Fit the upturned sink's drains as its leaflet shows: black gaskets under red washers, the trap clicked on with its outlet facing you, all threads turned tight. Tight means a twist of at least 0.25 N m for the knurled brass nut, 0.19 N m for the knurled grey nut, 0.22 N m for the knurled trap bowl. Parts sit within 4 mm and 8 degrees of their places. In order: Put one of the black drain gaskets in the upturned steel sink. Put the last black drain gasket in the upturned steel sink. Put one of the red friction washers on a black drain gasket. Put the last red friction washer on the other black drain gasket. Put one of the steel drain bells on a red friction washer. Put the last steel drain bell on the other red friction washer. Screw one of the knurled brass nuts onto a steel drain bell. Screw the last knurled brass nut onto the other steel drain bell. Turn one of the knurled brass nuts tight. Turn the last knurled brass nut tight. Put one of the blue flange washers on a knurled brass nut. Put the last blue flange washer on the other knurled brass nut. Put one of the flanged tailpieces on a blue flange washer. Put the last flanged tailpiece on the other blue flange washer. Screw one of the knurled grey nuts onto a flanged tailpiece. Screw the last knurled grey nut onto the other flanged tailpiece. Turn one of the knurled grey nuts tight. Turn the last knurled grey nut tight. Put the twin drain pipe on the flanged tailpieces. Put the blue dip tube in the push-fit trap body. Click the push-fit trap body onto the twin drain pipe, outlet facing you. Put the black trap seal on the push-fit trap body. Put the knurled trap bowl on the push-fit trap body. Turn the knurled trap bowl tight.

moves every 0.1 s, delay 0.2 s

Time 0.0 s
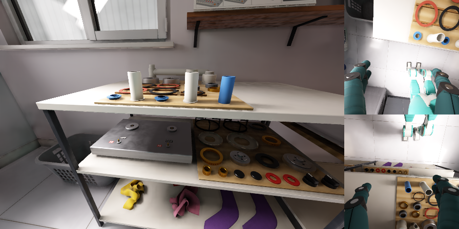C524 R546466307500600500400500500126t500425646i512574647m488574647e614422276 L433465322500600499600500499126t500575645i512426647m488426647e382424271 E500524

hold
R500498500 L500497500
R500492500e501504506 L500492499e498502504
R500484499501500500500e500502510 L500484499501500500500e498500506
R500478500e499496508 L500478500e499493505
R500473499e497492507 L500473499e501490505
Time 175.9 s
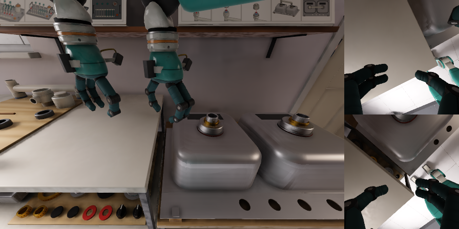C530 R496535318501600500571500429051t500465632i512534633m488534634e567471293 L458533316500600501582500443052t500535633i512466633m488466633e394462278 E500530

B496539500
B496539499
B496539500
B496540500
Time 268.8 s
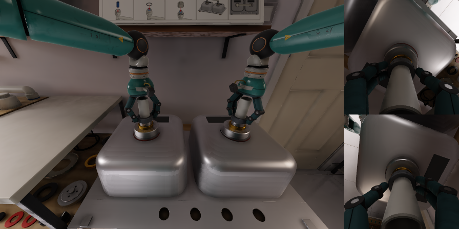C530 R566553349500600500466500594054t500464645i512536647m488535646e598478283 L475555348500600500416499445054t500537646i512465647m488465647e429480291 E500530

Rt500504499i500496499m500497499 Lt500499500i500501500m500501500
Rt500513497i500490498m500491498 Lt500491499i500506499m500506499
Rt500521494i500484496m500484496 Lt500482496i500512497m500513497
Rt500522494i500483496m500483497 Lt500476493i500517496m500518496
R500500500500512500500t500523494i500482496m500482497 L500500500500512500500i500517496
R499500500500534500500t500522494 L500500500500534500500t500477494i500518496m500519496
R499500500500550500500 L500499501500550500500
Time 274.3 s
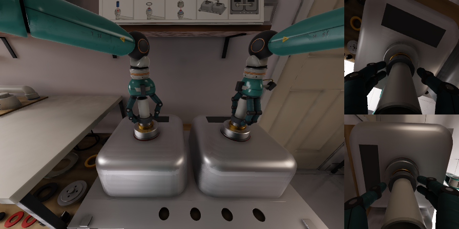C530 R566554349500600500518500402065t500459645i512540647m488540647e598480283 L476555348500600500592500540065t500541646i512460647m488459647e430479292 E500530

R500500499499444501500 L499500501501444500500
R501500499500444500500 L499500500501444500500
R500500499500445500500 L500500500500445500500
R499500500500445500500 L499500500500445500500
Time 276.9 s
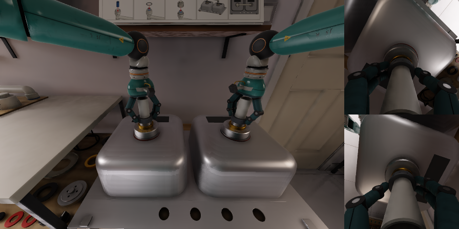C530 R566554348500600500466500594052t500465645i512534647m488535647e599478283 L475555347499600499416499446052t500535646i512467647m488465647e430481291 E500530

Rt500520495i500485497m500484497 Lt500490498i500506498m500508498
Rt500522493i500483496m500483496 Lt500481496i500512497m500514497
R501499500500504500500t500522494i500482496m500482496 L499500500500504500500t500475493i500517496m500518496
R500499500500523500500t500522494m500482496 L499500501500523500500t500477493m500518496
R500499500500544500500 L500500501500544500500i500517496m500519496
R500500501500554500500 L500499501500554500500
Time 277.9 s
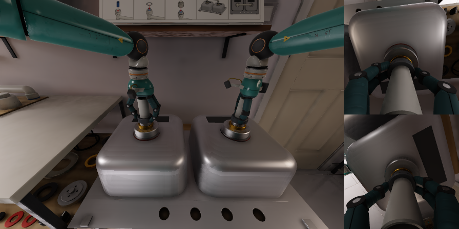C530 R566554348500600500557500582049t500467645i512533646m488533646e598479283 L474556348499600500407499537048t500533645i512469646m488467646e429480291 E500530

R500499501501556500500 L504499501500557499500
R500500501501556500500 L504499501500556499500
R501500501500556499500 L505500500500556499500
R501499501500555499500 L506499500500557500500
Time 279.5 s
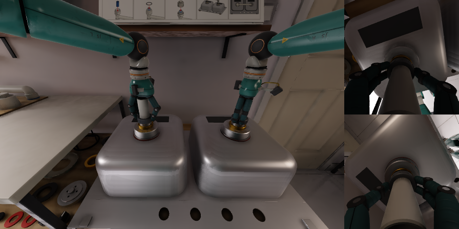C530 R566554349500600500427500432049t500467645i512533646m488534646e598481282 L476556348500600500583500444048t500533645i512468647m488466647e430479291 E500530

R501499499501556499500 L499499496499556500500
R501499499501556499500 L499500497499556501500
R501500499500556500500 L499499497499556501500
R500500499500556500500 L498499498499557501500
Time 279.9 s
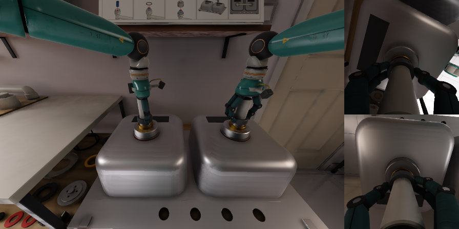C530 R566554349500600500400500498049t500467645i512533646m488534646e598481282 L476556348500600500525500403048t500532645i512468647m488466647e430479291 E500530

R500499499500551499500 L498499499499553500500
R500499500500532499500 L499499499499533500500
R500499500500512500500 L499499500
hold
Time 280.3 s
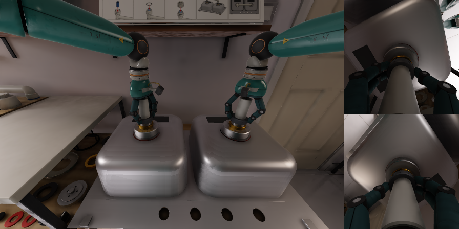C530 R566555348500600500427500568049t500467645i512533646m488534646e598482282 L475556347500600500449500414048t500532645i512468647m488466647e430479291 E500530

L499499500500500500500
hold
hold
hold
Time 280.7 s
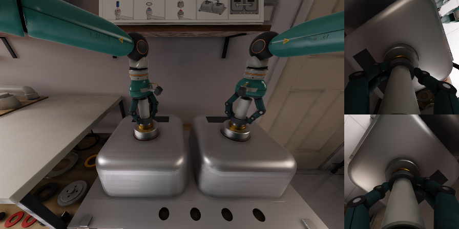C530 R566555348500600500430500571049t500467645i512533646m488533646e598482282 L475556347500600500446500416048t500532645i512468646m488466647e429479291 E500530

hold
Rt500511498i500491499m500490499 Lt500489498i500509498m500510498
R500499500500499499500t500501500i500499500m500499500 L499499500500499501500t500501500i500501500m500501500
R500500500500498500500t500499500i500501500m500502500 L499499500500498501500t500501500i500499500m500499500
R501500500500495500500t500498500i500503500m500503500 L500500500500494500500t500502500i500497500m500497500
R501500500500479500500t500497500i500504500m500504500 L500500500500475500500t500503500i500496500m500496500
R500500500500462500500t500493500i500506500m500506500 L500500500500455500500t500507500i500493500m500494500
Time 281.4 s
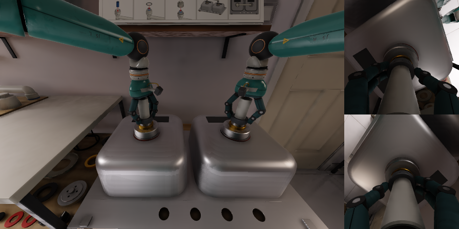C530 R566554349500600500428500570053t500465646i512535647m488535647e598482282 L475556347500600500448500415052t500535645i512467647m488464647e430478292 E500530

R500500500499454500500t500494500m500504500 L501500500500447500500t500506500
R500500501499453500500i500503500 L501500500500445500500m500498500
R499500501500453500500 L501500500501445500500
R499500500500453501500 L501500500501445500500
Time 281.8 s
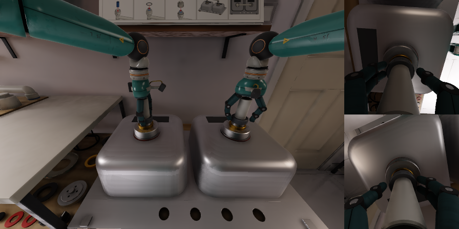C530 R566554349500600500402500521064t500459646i512540647m488540647e598482282 L475556348500600499510499400064t500540645i512460647m488459647e430479292 E500530

R500499500500453500500 L500500500501445500500
R500500500500453500500 L500499500500445500500
R500500500499452500500 L500499501500445500500
R500500501499453500500 L501500501501445500500
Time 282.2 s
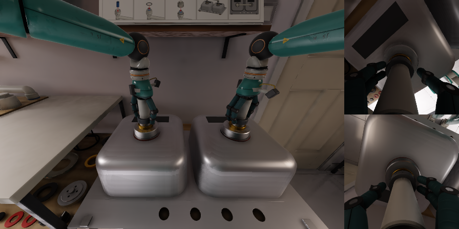C530 R566554349500600500412500453065t500458646i512541647m488540647e598481282 L476556347500600500580500440065t500541645i512460647m488459647e430479292 E500530

R499500501500453500500 L501500501501445500500
R499500500500453500500 L500500501500444500500
R500499500500453500500 L499500500500444500500
R500499500499453501500 L499500500501445500500
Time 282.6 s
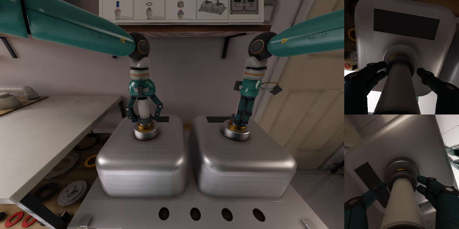C530 R566555349500600500464500407065t500458646i512541647m488540647e598481283 L476556348500600500598500519065t500541645i512460647m488459647e430479292 E500530

R499499500499452501500 L499499501501445500500
R499500500500452500500 L500499500500445500500
R500500500500453500500 L500500500500445500500
R500500500500453500500 L500501500500445500500
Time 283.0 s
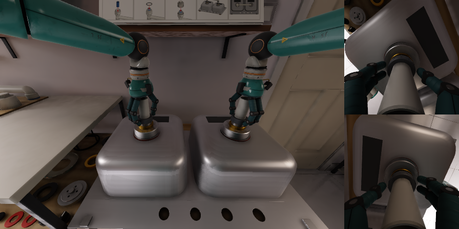C530 R565554349500600500534500406065t500458646i512541647m488540647e597480283 L475556348500600500552500585065t500541645i512460647m488459647e430479291 E500530

R499500500500453501500 L499500500501445500500
R500500500500453501500 L499500500501445500500
R500499499500453500500 L499500500500444500500
R500500499500453500500 L500500499500444500500
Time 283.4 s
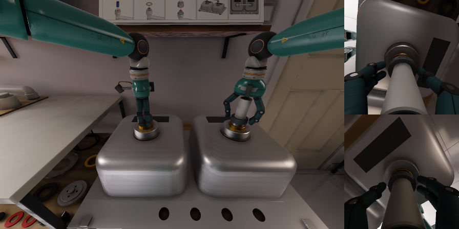C530 R565555349500600500591500459065t500458646i512541647m488540647e598480283 L475556348500600500463500593065t500541645i512460647m488459647e430480291 E500530

R500500500499453500500 L500499499500445500500
R500500500499456500500 L499499500500449500500
R499500500500472500500 L499500500500468500500
R500500499500490500500 L500500500500488500500
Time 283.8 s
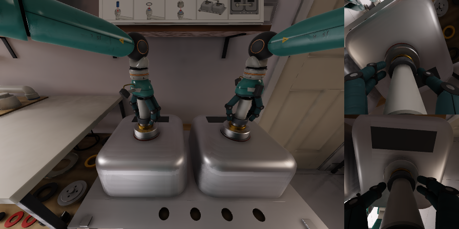C530 R565554349500600500596500527065t500458646i512541647m488540647e598479283 L475556348500600499407500537065t500541645i512460647m488459647e430480291 E500530

hold
hold
Rt500504500i500496500m500496500 Lt500496501i500504500m500504500
Rt500505500i500495500m500495500 Lt500495501i500505500m500505500
Rt500505500i500495500m500495500 Lt500495500i500505500
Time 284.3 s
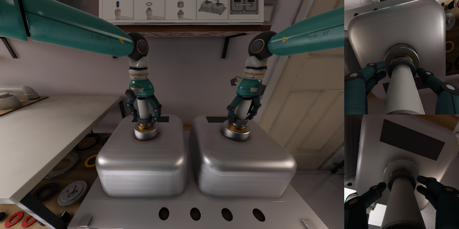C530 R565554349500600500594500535065t500458646i512541647m488540647e598479283 L475556348500600499404500527065t500541645i512460647m488459647e430480291 E500530

Rt500505500i500495500m500495500 Lt500495500i500505500m500505500
Rt500505500i500495500m500495500 Lt500500499i500505500m500505500
Rt500500499i500495500m500495500 Li500505500m500506500
Rt500501500i500499500m500499500 Lt500501500i500505500m500506500
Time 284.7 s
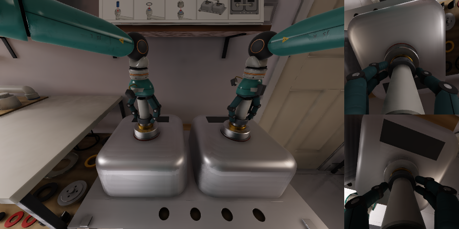C530 R565554349500600500594500535054t500464646i512535647m488535647e598479283 L475556348500600499404500527055t500537646i512465647m488465647e430480291 E500530

Rt500509499i500494499m500494499 Li500501500m500501499
Rt500519496i500488497m500488497 Lt500490499i500505499m500505499
Rt500524493i500483496m500483496 Lt500481496i500511497m500511497
R500500500500503500500 L500500500500504500500t500476494i500516496m500517496
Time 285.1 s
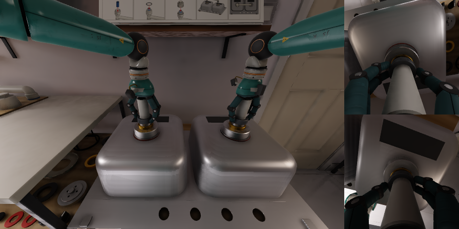C530 R565554349500600500594500535051t500465646i512533647m488533647e598479283 L475556348500600499404500527053t500538646i512468647m488468647e430480291 E500530

R501500501500517500500t500523494i500482496m500482496 L500500500500521500500i500516496
R501500501500533500500 L501500500500540500500t500477494i500518496m500518496
R501500501501541500500 L501500500500548500500
R501500501501542500500 L501500501500550500500
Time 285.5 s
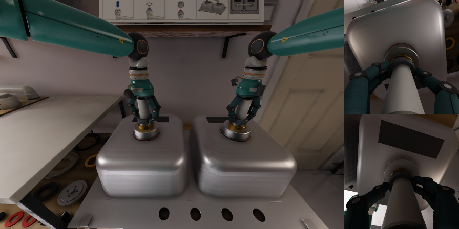C530 R565554349500600500598500518049t500466645i512532646m488532646e598480283 L475556348500600499412500547049t500535645i512469646m488469647e430480291 E500530

R501500501500542500500 L502500501500551500500
R501500501500542500500 L502500501500550500500
R501500501500542499500 L502500501500550500500
R501500501500542499500 L503500500500551500500
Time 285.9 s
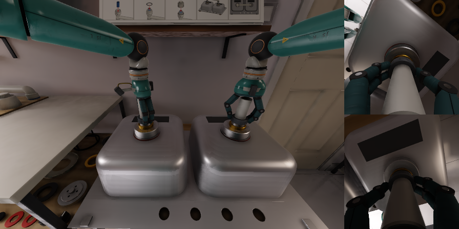C530 R565555349500600500590500457049t500466645i512532647m488532646e598480283 L475556348500600500468500595049t500535645i512469646m488469647e430480291 E500530

R501500501501542500500 L503500500499551500500
R501500501501542500500 L504500500499550500500
R501500501500542500500 L504500499500550499500
R501500501500541500500 L504500499500550499500
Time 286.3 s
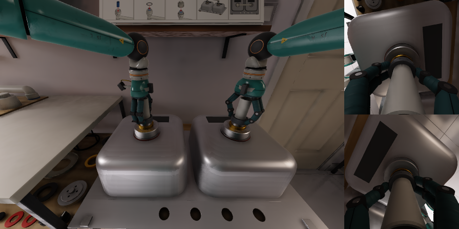C530 R565555349500600500547500412049t500466645i512532647m488532646e598480283 L475556348499600500541501591049t500535645i512469647m488469647e431480291 E500530

R502500500500541499500 L504500498499550500500
R502500500500542499500 L504500498499551500500
R502500500501542500500 L504500498499551499500
R502500500501542500500 L504500497499550500500
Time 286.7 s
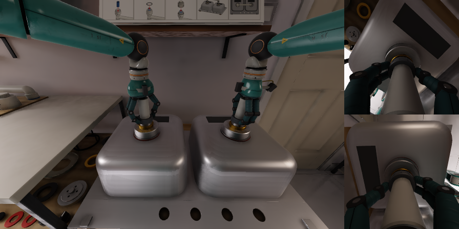C530 R566555349500600500495500400049t500466645i512533647m488532647e598481283 L475556348499600500588501547049t500535645i512469647m488469647e430479291 E500530

R502500500500542499500 L504500497499550500500
R502500500500542499500 L503500497499551500500
R502500500501542499500 L503500496499551500500
R502500500501541500500 L502500496499549500500i500519495m500520495
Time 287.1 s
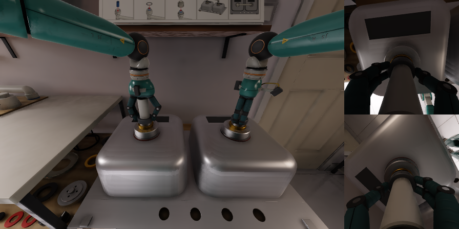C530 R566555349500600500437500423049t500466645i512533647m488533647e598481283 L475556348499600500597501474049t500534645i512468647m488468647e431479291 E500530

R502500500500536500500 L502500497499543500500
R501500500500530499500 L501500497499536500500
R501500500501524499500 L501500497499529500500
R501500500501518500500 L501500497499522500500
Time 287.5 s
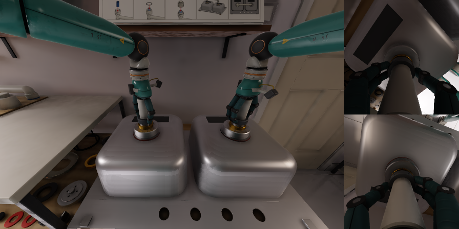C530 R566555349499600500404499471049t500466645i512533647m488533647e598482282 L475556348499600500556501417048t500533645i512468647m488467647e430479291 E500530

R501500500500513500500 L501500497499516500500
R501500500500508499500 L501500497499510500500
R501500500500504499500 L501500497499505500500
hold
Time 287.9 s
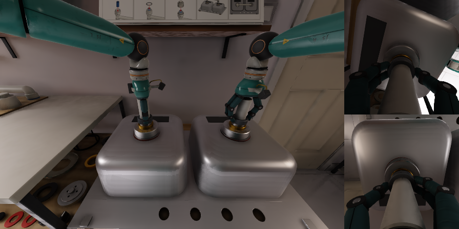C530 R566555349499600500400499500049t500466645i512533647m488533647e598482282 L475556348500600500524500403048t500533645i512468647m488467647e430479291 E500530

hold
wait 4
L500500500500500500500
hold
hold
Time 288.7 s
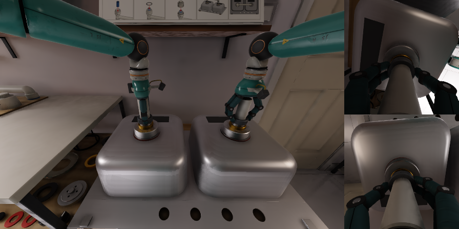C530 R566555349500600500400500502049t500466645i512532647m488533646e598482282 L475556348500600500522500402048t500534645i512468647m488468647e430479291 E500530

hold
Rt500514497i500489498m500489498 Lt500487497i500512497m500512497
Rt500502500i500498500m500498500 Lt500498500i500502500m500502500
Rt500499500i500501500m500501500 Lt500501500i500499500m500499500
Rt500498500i500502500m500502500 Lt500502500i500498500m500498500
Rt500497500i500503500m500503500 Lt500503500i500497500m500497500
Rt500494500i500506500m500505500 Lt500506500i500493500m500493500
Rt500492500i500509500m500509500 Lt500508500i500489499m500490499
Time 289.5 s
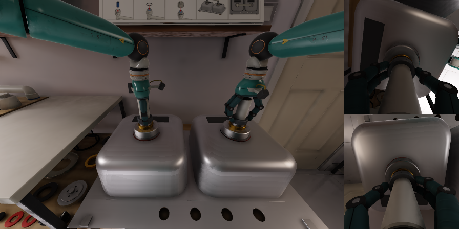C530 R566555349500600500400500502055t500464646i512536647m488536647e598482282 L475556348500600500522500402054t500536645i512465647m488465647e430479292 E500530

Rm500506500 Lt500506500i500492499m500492499
Ri500504500 Li500496500m500496500
hold
Ri500499500 Li500501500m500501500
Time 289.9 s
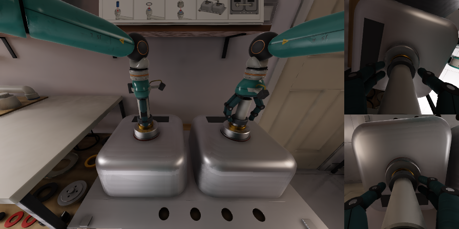C530 R566555349500600500400500503070t500456646i512544647m488543647e598482282 L475556348500600500522500402070t500544645i512456647m488456647e430479292 E500530

Li500501500
R500496500 L500496499
R500485500 L501486498499501500500
R500475500 L501477498
R500470500 L501472499
R500469500 L500471500
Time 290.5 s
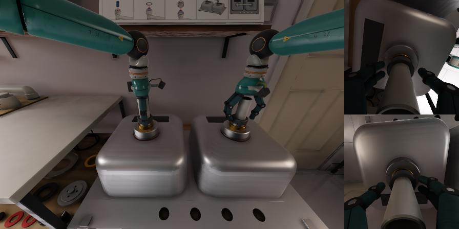C530 R566552349500600500400500502070t500456646i512543647m488543647e599481282 L475554348500600500521500402070t500544645i512457647m488457647e429477292 E500530

R500468500 L501469501
R500469499500499500500 L500470500
R500471498500496500500 L497470500
R500476496500490500500 L492476500504501500500
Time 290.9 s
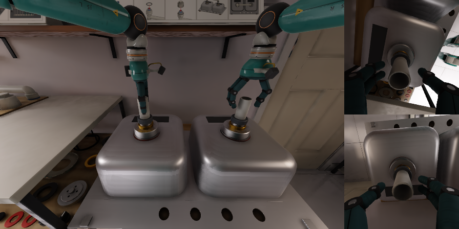C530 R566537349500600500400500502070t500456646i512543647m488543647e601473282 L475539348500600500521500402070t500544645i512457647m488457647e427469292 E500530

R502484494499480500500 L482489501515504501500
R502490492499472500500 L473501501524506503500
R503492490500469500500 L466508500528507503500
R504494489500468500500 L464511499529508503500
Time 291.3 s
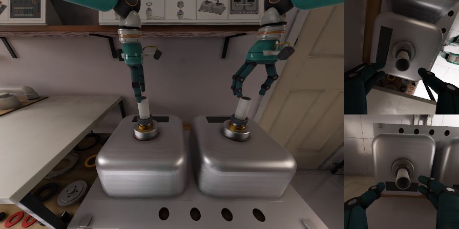C530 R566528347500600500401500486070t500456646i512543647m488543647e603469281 L471531348499600510518510402070t500544645i512457647m488457647e419464290 E500530

R504497488499467500500 L464513499529509503500
R504499487499467500500 L467513500527509503500
R504500487500468500500 L473510500523507502500
R504501487500468501500 L481506500516505501500
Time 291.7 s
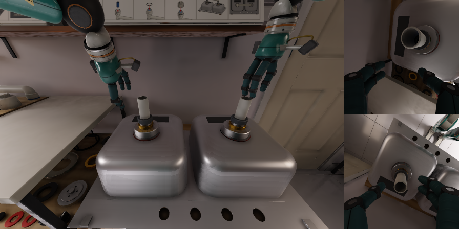C530 R568526342501600500423501436070t500456646i512543647m488543647e609467278 L454536349499584555504555417070t500544645i512457647m488457647e393466277 E500530

R504500487499468500500 L490503500508502501500
R504500487499468500500
R505500487499467500500
R505501486499467500500
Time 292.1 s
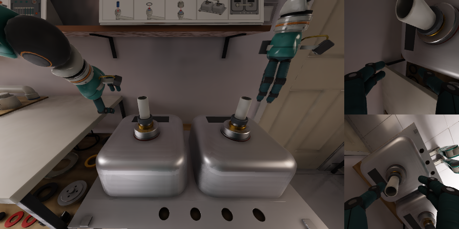C530 R570526337501600500456501410070t500456646i512543647m488543647e613467275 L448538349502571570499570429070t500544645i512457647m488457647e387469273 E500530

R504500486500468500500
R504500486500468500500
R504500485499467500500
R505500485499468501500
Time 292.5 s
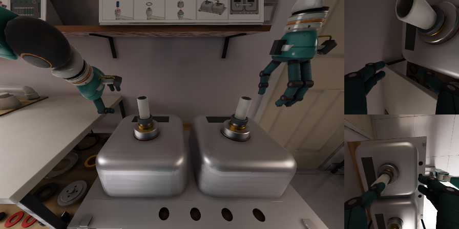C530 R572526330501600501510501401070t500456646i512543647m488543647e618466269 L448539349501571570499570429070t500544645i512457647m488457647e387469273 E500530

R505500485499468501500
R505500485500467500500
R504500485500467500500
R504500486499468500500
